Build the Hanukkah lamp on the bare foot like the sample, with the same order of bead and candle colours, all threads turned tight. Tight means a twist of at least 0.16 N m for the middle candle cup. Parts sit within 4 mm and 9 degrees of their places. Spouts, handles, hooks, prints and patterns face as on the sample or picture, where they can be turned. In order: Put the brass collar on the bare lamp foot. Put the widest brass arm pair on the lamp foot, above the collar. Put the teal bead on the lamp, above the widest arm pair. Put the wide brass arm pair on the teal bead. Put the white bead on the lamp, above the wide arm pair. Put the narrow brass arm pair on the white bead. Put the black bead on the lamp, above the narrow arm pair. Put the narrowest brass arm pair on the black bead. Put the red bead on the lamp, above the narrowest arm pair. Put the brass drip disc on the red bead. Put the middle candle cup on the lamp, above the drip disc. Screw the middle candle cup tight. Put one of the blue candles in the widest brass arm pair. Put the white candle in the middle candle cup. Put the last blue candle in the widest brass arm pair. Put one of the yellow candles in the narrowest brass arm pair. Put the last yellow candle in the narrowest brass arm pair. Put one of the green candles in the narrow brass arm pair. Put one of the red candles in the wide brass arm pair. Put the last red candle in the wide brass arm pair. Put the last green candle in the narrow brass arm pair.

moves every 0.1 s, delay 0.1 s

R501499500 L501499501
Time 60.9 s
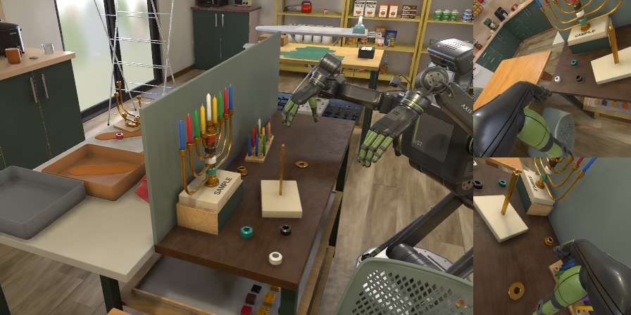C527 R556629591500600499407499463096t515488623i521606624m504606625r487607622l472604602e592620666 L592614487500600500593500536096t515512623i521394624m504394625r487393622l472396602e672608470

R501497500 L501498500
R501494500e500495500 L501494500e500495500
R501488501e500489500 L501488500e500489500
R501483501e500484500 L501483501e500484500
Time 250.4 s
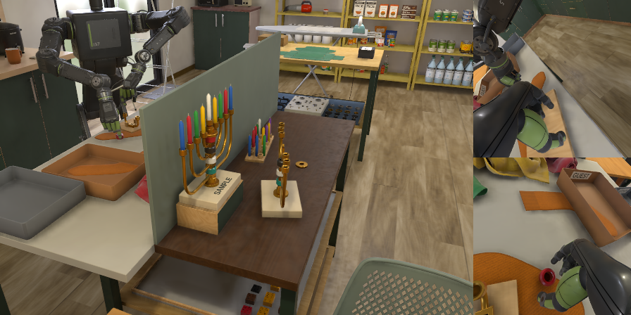C527 R369667655512597522528518406037t515511624i515582626m506544574r490540566l478539559e287600699 L368653714500600500552500586029t515484624i515423626m506457574r490460566l479461559e424565783

hold
R499500501497500499500t500508500i500493500
R499501501494500498500t500513500i500488500
R499503502491500498500t500512500i500488500
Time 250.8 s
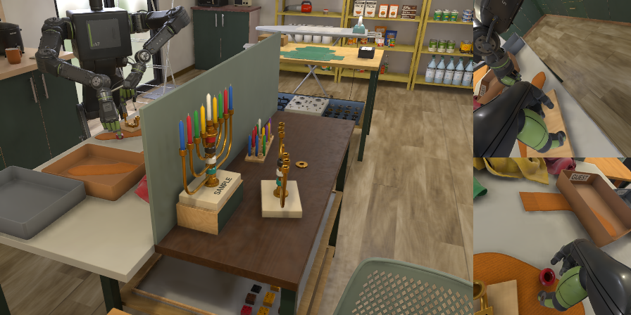C527 R369667655513598517529513405027t515518624i515576626m506544574r490540566l478539559e285601699 L368653714500600500552500586029t515484624i515423626m506457574r490460566l479461559e424565783

R498504503489500497500t500510500i500487500
R499506503491500497500t500508500i500494500
R499508502495500498500t500503500
Rt501505498i501493498
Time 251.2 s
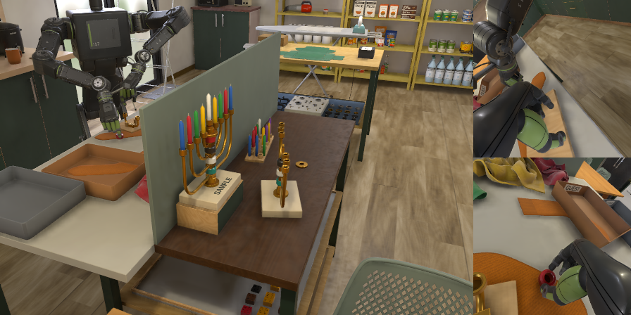C527 R369669655517598505529500404016t515525625i515568626m506544574r490540566l478539559e282603699 L367653715500600500552500586029t515484624i515423626m506457574r490460566l479461559e424565783

R499507501t501506498i501491498m500500498r500500498l501500498
Rt500507498i501490497m500500497r500500497
Rt500510498i501490497m500500497r500500497l501500497
Rt500512498i501490498m500500497r500500497
Rt501513498i502489498m500500497r500500497l500500498
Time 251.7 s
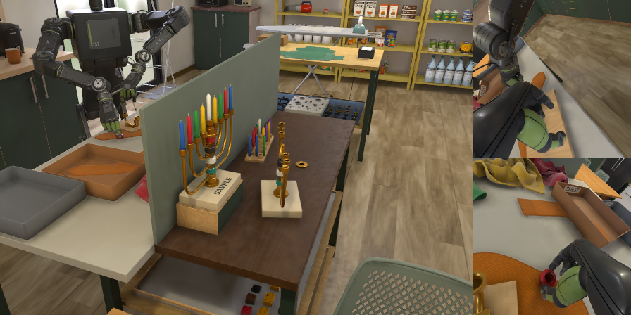C527 R369669654517598505529500404016t515524624i515566625m506544571r490540563l479539557e282603699 L368653714500600500552500586029t515484624i515423626m506457574r490460566l479461559e424565783

R500499501500500500500t501514497i502488497m500500497l500501498
Rt501514497i502486496m500500497r500501498l500501498
hold
Rt500507499i500493499m500500498r500501498l500501499
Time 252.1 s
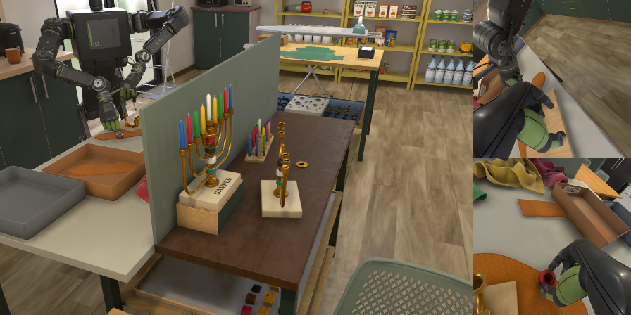C527 R369668654517598505529500404015t515525624i516565625m507544567r490541560l479540554e282603699 L368653714500600500552500586029t515484624i515423626m506457574r490460566l479461559e424565783

R499501501m500501500r500501500
R500499501
Rt501507499i501493498m500500502r500500501l501499501
hold
hold
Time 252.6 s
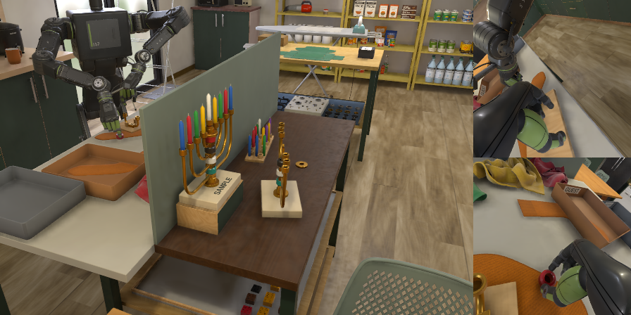C527 R369668654517598505529500404015t515525624i515566626m507544568r490541560l479540554e282602699 L368653714500600500552500586029t515484624i515423626m506457574r490460566l479461559e424565783

R500499501
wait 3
Rt501506499i501494499m500500501r500500501l500500501
Rt500503500i500498500
Rt500499500i500501500m500500499r500500499l500500499
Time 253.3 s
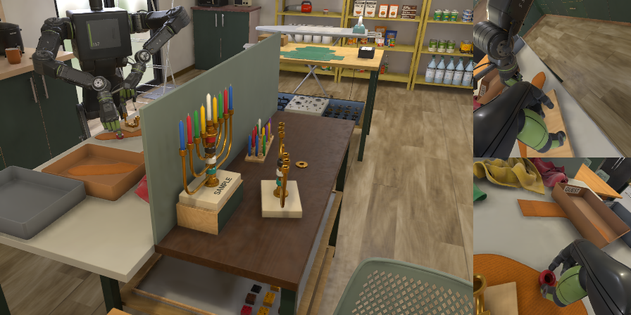C527 R369668654517598505529500404015t515525624i515566626m507544568r490541561l479540555e282602699 L368653714500600500552500586029t515484624i515423626m506457574r490460566l479461559e424565783

Rt500497500i500502500m500500499r500500499l500500499
R499499501t500495500i500504500
Rt500495500i500506500m500500502r500500502l500500502
Rt500498500m500500505
Rt500501500m500500505
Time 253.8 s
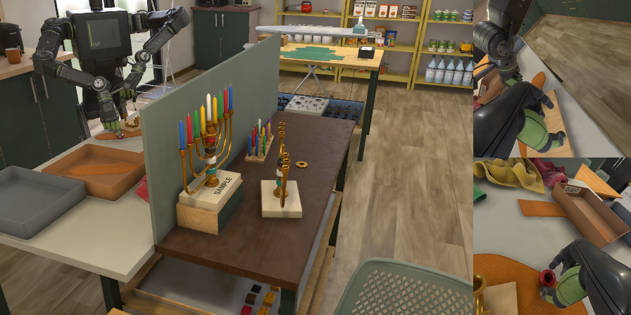C527 R369668654517598505529500404023t515520624i515571626m507544568r490541561l478540555e282602699 L368653714500600500552500586029t515484624i515423626m506457574r490460566l479461559e424565783

Rm500500504r500500502l500500502
hold
Ri500499500r500500502l500500502
Rr500500502
hold
Rr500499501l501500501
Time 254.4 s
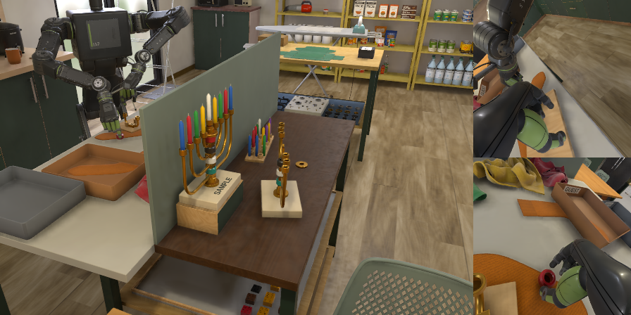C527 R369668654517598505529500404023t515521624i515573626m507544574r490541565l478540558e282602699 L368653714500600500552500586029t515484624i515423626m506457574r490460566l479461559e424565783

R499505503r500499501
R498513505
R498512505l500499501
hold
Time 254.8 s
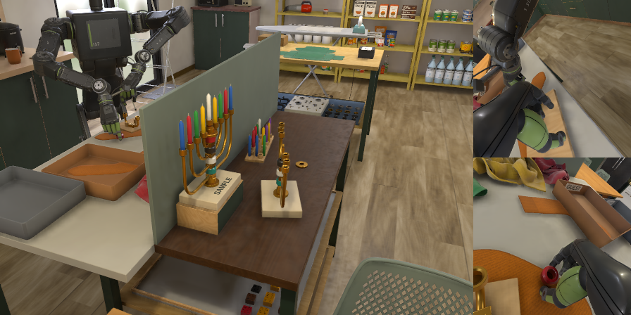C527 R369671655518598505529500404023t515520624i515573626m507544574r491540566l479540559e282604699 L368653714500600500552500586029t515484624i515423626m506457574r490460566l479461559e424565783

R498504503500500501500
Ri500500499
Rt500503500i500494499
R499501501t500504500
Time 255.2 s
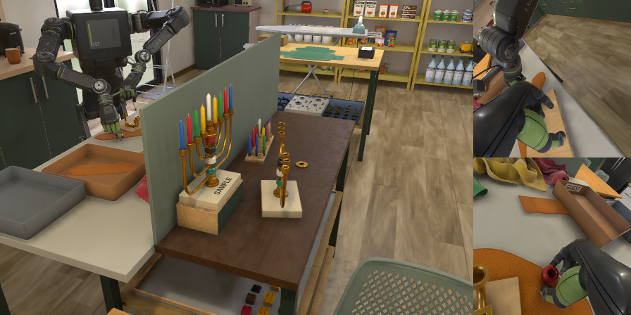C527 R369671655517598505529499404022t515522624i515573625m507544574r491540566l479539560e282604699 L368653714500600500552500586029t515484624i515423626m506457574r490460566l479461559e424565783

R500497499t500504500i500496500
R501496499t500504500i500496500
Rt501504499i501496499l500500499
Rt501510498i502489498m500500498r500500498l500500498
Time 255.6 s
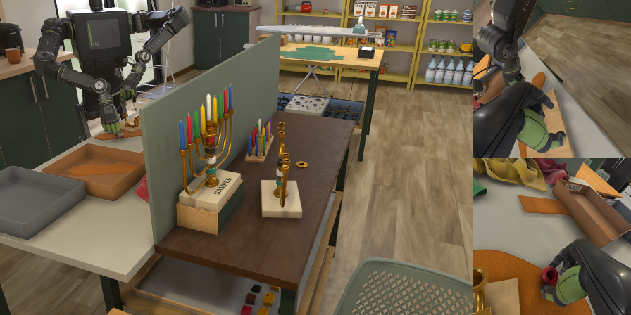C527 R369671655517598505529500404017t515524625i515569625m507544574r491540566l479539560e282604699 L368654714500600500552500586029t515484624i515423626m506457574r490460566l479461559e424565783

Rt501516495i502484495m500500497r500500497l501500497
Rt501516496m500500497
Rt501517496i502483495m500500497r500500497l501501497
Rm500500497r500500497
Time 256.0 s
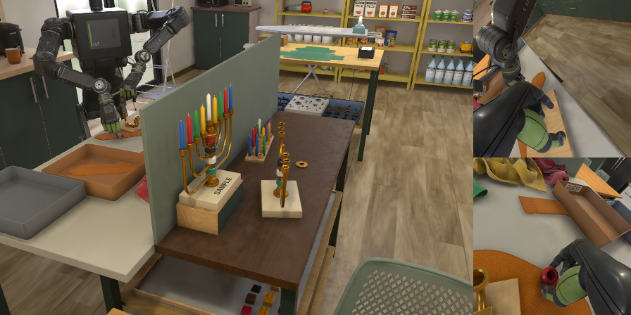C527 R369671655517598505529500404016t515525624i515567625m507544570r491540563l479539556e282604699 L368653714500600500552500586029t515484624i515423626m506457574r490460566l479461559e424565783

Rm500500497l500500498 Lt500502501i501497501m500500503
Rm500500497r499500497l500500498 Lt500509501i501489501m499498517r500502509l500501503
Lt500519501i502483501m498479540r499493535l501502520
Rm500500497r500501497l500501498 Lt500524498i502478498m498455545r495462553l498483543
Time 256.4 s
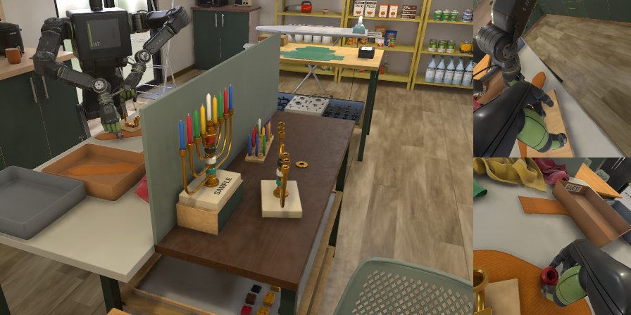C527 R369671655517598505529500404015t515525624i515567625m507544567r490540559l479539554e282604699 L368653714500600500552500586039t515490625i516415627m505456587r490462573l479462562e424565783

Lt500519497i504486498m499447530r498437542l493448542
Li504491498m500459510r499444517l490439520
Rm500501498r499501499l500501499 Li503496499m500478500r501474501l495456498
Lr500489498l500481494
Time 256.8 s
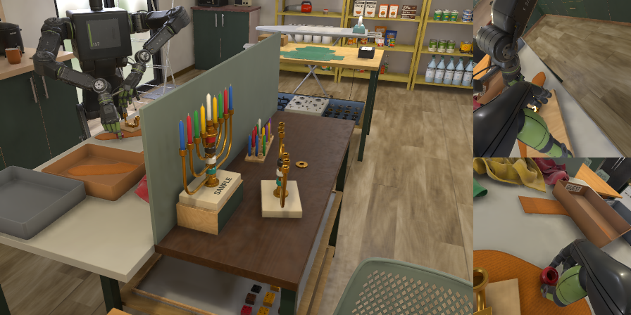C527 R369671655517598505529500404016t515525624i515567625m507544564r490541557l479541552e282604699 L368653714500600500552500586096t515512623i520395624m504397626r488398622l471403606e424565783

R499498501 Lt500497501i501504501m500502499r500501499l502507502
R498489503500499500500r500502499l500501499 Lt500488502i500511501m500512500r500510499l501516506
R497477506500498500500 Lt500489501i500514500m500512500r500511500l500505502
R494466514500496500500 Lt500488500i500511500m500512500r500512500l500508501
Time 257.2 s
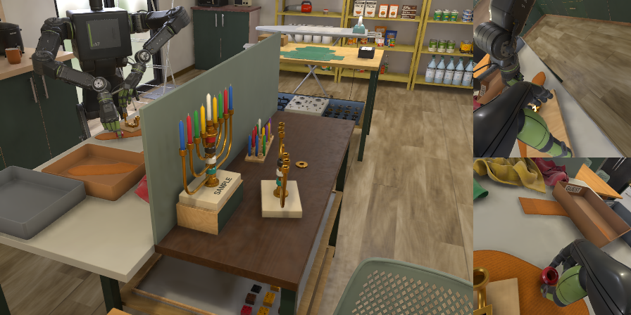C527 R369668656517598505530500405016t515525624i515567625m507545563r490542556l478542551e281603699 L368653714500600500552500586087t515505625i521404626m504403625r488404621l472411609e424565783

R489459522500494500500 Lt500490500i500512500m500512500r500512500l500514501
R487455527500493500500 Lt500488500i500513500m500512500r500512500l500515501
R486456530500492501500 Lt500488500i500512500m500512500r500512500l500505500
R486457531501491501500 Lt500490500i500511500m500512500r500511500l500503500
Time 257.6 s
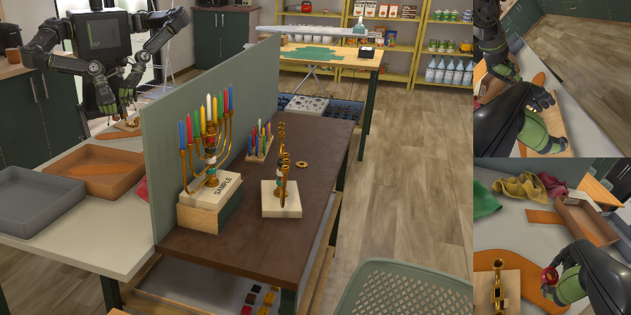C527 R363649667516599506539499408016t515525624i515567625m507545563r490543556l478542551e269593695 L368653714500600500552500586053t515489625i521422625m504420625r488420622l472424609e424565783

R486457531501491501500 Lt500490500i500505500m500505500r500505500
R486456531500491501500 Lt500497500i500503500m500504500r500504500
R486456531500491500500 Lt500496500i500501500m500502500r500502500
R487456531501491500500 L501499497t500498500i500502500m500501500
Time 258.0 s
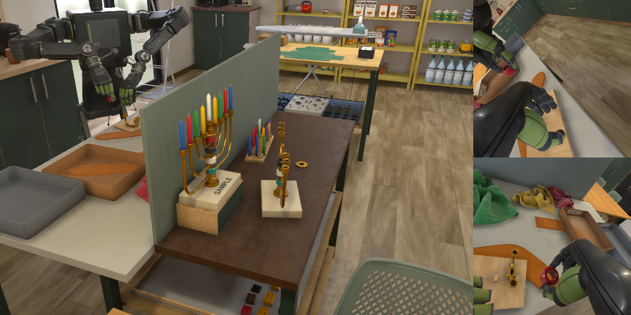C527 R358633678515599507550499413016t515525624i515567625m507545563r490543556l478542551e262586695 L368653714500600500552500586039t515481625i521427625m504427625r488427622l472426609e424565783

R487457531501491501500 L502498490t501492498i500505499m500502499e497504495
R486456531501491501500 L504496481t500498500i500501500m500501500e497509494
R486456530500491501500 L505494475i500499500
R487457531500492501500 L506492471
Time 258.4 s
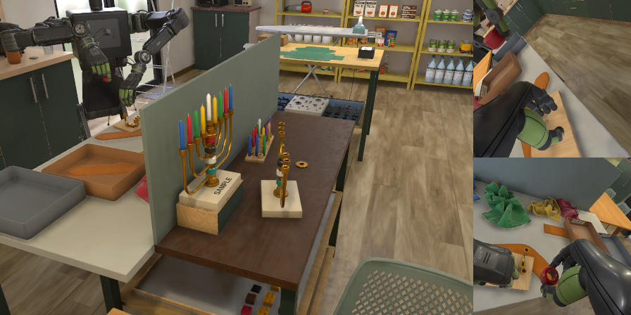C527 R351612692513599509562499421016t515525624i515567625m507545563r490543556l478542551e254576696 L369652707500600500552500586033t515477624i521430625m504428625r488428622l472426609e422568780

R487456531501492500500 L506491469
R486457531501492500500 L507496468
R486458531501492501500 L509502468
R489465526500494501500 L511509470
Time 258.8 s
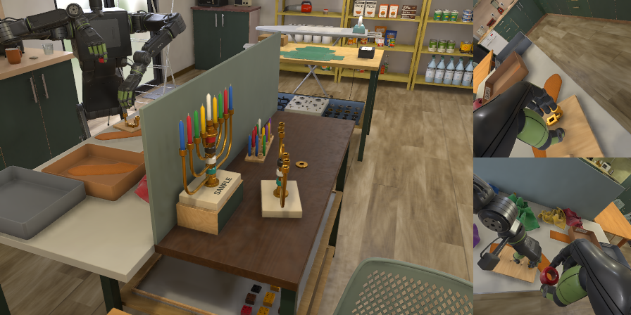C527 R345594705511599511570500429016t515525624i515567625m507545563r490543556l478542551e251568697 L372651692500600500552500586034t515478625i521429625m504428625r488428622l472426609e418575774

R493475520500496500500 L512515473
R496486512 L510520480
R499494506 L507522486
L504519493
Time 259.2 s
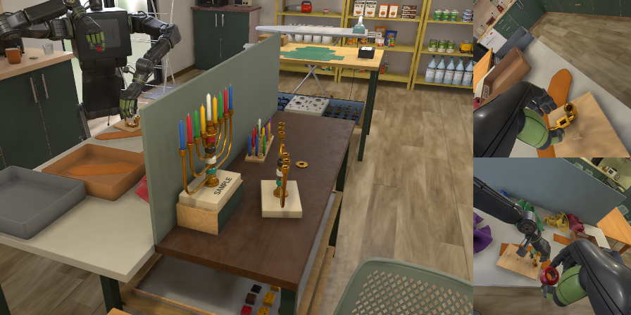C527 R343588711511599511573500431016t515525624i515567625m507545563r490543556l478542551e250564698 L376658683500600500552500586034t515478625i521429625m504428625r488428622l472426609e414584770

L502514499e494510496
L501507502
hold
hold
